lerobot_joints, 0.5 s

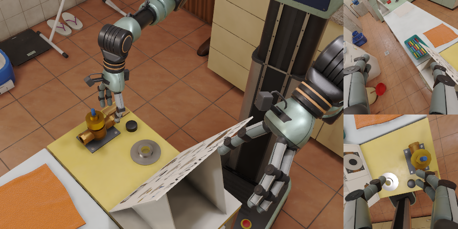R joints -10 22 112 21 -87 123, 420 -323 163, 24 1 -97, -41 -90 -11, 63, tips 0 -41 145, 12 40 146, -12 40 147. L joints 26 -7 123 10 -103 49, 590 151 485, 70 -27 -66, -60 -72 -34, 126, tips 0 75 145, 12 -74 147, -12 -74 147. Torso joints 931. Base. Camera 938 245 1036, -53 -36 -77, -57 82 1
{"right_j1.pos": -9.8, "right_j2.pos": 22.0, "right_j3.pos": 111.7, "right_j4.pos": 20.8, "right_j5.pos": -86.6, "right_j6.pos": 123.3, "right_grip.pos": 50, "right_thumb_x.pos": 0.0, "right_thumb_y.pos": -40.8, "right_thumb_z.pos": 145.2, "right_index_x.pos": 11.5, "right_index_y.pos": 39.6, "right_index_z.pos": 146.5, "right_middle_x.pos": -11.5, "right_middle_y.pos": 39.6, "right_middle_z.pos": 146.6, "left_j1.pos": 25.6, "left_j2.pos": -6.6, "left_j3.pos": 123.3, "left_j4.pos": 10.0, "left_j5.pos": -102.5, "left_j6.pos": 48.6, "left_grip.pos": 100, "left_thumb_x.pos": 0.0, "left_thumb_y.pos": 75.1, "left_thumb_z.pos": 145.4, "left_index_x.pos": 11.5, "left_index_y.pos": -74.1, "left_index_z.pos": 146.5, "left_middle_x.pos": -11.5, "left_middle_y.pos": -74.1, "left_middle_z.pos": 146.5, "t1.pos": 931.1, "forward.pos": 0.0, "left.pos": 0.0, "turn_left.pos": 0.0}

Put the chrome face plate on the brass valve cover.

{"right_j1.pos": -22.1, "right_j2.pos": 0.3, "right_j3.pos": 112.9, "right_j4.pos": 2.0, "right_j5.pos": -64.4, "right_j6.pos": 112.5, "right_grip.pos": 51, "right_thumb_x.pos": 0.0, "right_thumb_y.pos": -41.3, "right_thumb_z.pos": 145.2, "right_index_x.pos": 11.5, "right_index_y.pos": 40.2, "right_index_z.pos": 146.5, "right_middle_x.pos": -11.5, "right_middle_y.pos": 40.1, "right_middle_z.pos": 146.6, "left_j1.pos": 25.7, "left_j2.pos": -6.7, "left_j3.pos": 123.1, "left_j4.pos": 9.9, "left_j5.pos": -102.4, "left_j6.pos": 48.5, "left_grip.pos": 100, "left_thumb_x.pos": 0.0, "left_thumb_y.pos": 75.2, "left_thumb_z.pos": 145.4, "left_index_x.pos": 11.5, "left_index_y.pos": -74.1, "left_index_z.pos": 146.5, "left_middle_x.pos": -11.5, "left_middle_y.pos": -74.1, "left_middle_z.pos": 146.5, "t1.pos": 931.1, "forward.pos": -0.2, "left.pos": 0.0, "turn_left.pos": 0.0}
